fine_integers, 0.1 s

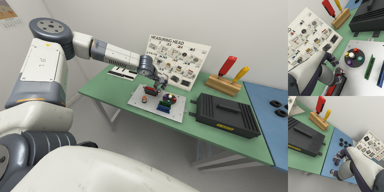R 395 -456 188, 0 0 -100, 98 -21 0, 28, tips 15 26 125, 24 68 125, 7 68 125, -10 40 66, -21 40 60. L 563 109 72, 1 0 -100, -84 55 -1, 38, tips 15 -20 124, 24 -73 125, 6 -73 125, -10 -40 66, -21 -39 60. Base. Head 23 49. Camera 122 30 506, 60 26 -76, 39 -92 0
39478,-45590,18777,-24369,-19772,-26,2751,1546,2575,12484,2378,6825,12522,662,6827,12528,-955,4032,6615,-2113,3953,5951,56344,10877,7151,-14916,27577,-77,3801,1513,-2010,12429,2392,-7323,12546,627,-7299,12541,-970,-4036,6589,-2136,-3875,5960,0,0,0,4006,8562

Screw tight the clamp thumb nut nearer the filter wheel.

39484,-45592,18740,-24369,-19771,-24,2758,1507,2554,12482,2376,6830,12520,660,6833,12526,-957,4037,6618,-2095,3952,5961,56149,10958,7150,-14915,27578,-76,3829,1519,-1946,12420,2400,-7351,12552,585,-7297,12522,-975,-3982,6570,-2064,-3859,5985,0,-2,-1,3977,8562
